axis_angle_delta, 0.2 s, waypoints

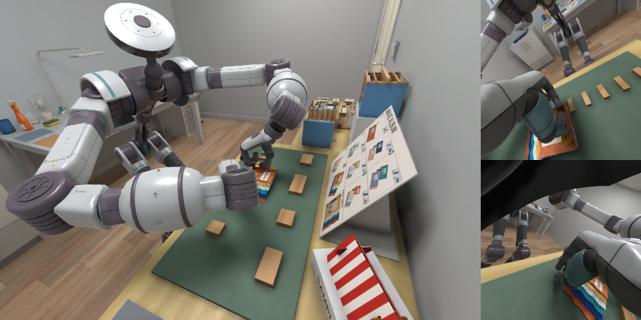R 645 -123 37, -30 30 -91, -63 65 42, 5, tips 21 45 154, 29 71 155, 6 71 154. L 666 15 44, 5 0 -100, 94 34 4, 5, tips 25 -40 134, 27 -73 136, 9 -56 78. Camera 1048 -542 506, -54 65 -53, 80 60 -7

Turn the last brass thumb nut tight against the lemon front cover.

right position: 0.1 0.0 0.0; rotation: -0.33 -0.27 -0.90 0.2; gripper: 0.5; thumb: -0.1 0.0 0.0; index: 0.0 -0.1 0.0; middle: 0.0 0.0 0.0
left position: -0.3 0.1 -0.2; rotation: 0.02 -0.01 -1.00 49.3; gripper: 0.0; thumb: 0.2 -2.0 -1.1; index: 0.4 2.0 -1.2; middle: 0.0 0.1 0.1
